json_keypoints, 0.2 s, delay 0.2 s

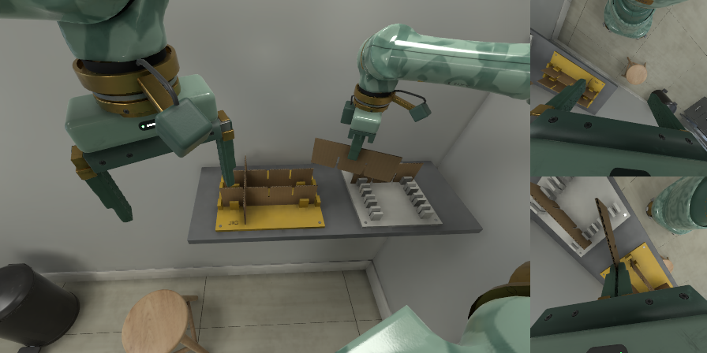R 423 -398 188, 0 0 -100, -67 74 0, 2. L 348 -26 327, 0 0 -100, 0 100 0, 110. Base. Camera 136 -36 544, 63 -31 -72, -44 -90 0
{"right": {"points": [423.9, -397.8, 308.3, 430.7, -406.5, 188.3, 416.0, -390.1, 188.3]}, "left": {"points": [347.6, -26.5, 446.9, 347.6, 38.6, 327.0, 347.6, -91.4, 326.9]}, "base": [0.0, 0.0, 0.000]}

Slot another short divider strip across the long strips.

{"right": {"points": [464.4, -334.3, 308.4, 467.9, -343.5, 188.4, 462.2, -324.3, 188.5]}, "left": {"points": [347.7, -26.4, 446.8, 347.6, 38.5, 326.7, 347.7, -91.5, 326.8]}}
